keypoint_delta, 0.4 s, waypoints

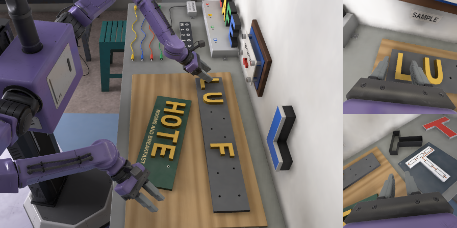R -38 909 488, 67 66 -33, -45 0 -90, 29. L 169 993 1158, 73 68 3, 4 0 -100, 58. Camera 1063, 1 73 68, 100 -1 0

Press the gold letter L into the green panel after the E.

R500500500502500504498500495 L508525500499501528502501470
